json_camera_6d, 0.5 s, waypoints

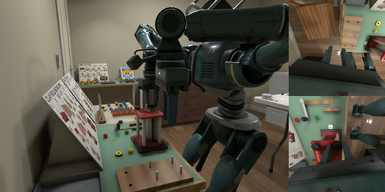R 31 38 803, 1 98 21, 87 -11 48, 33. L 60 52 433, 2 98 22, -14 -22 97, 29. Base. Camera 372, -1 -98 -22
{"right": {"position": [0.031, 0.038, 0.803], "rotation": [-0.496, -0.183, 0.849, 0.868, -0.113, 0.483], "gripper": 0.033}, "left": {"position": [0.060, 0.052, 0.433], "rotation": [-0.990, 0.046, -0.131, -0.138, -0.217, 0.966], "gripper": 0.029}, "base": [0.000, 0.000, 0.000]}

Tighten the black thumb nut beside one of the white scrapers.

{"right": {"position": [0.032, 0.038, 0.803], "rotation": [-0.872, -0.097, 0.480, 0.490, -0.198, 0.849], "gripper": 0.033}, "left": {"position": [0.060, 0.052, 0.433], "rotation": [-0.990, 0.046, -0.131, -0.138, -0.217, 0.966], "gripper": 0.029}, "base": [0.000, 0.000, 0.000]}
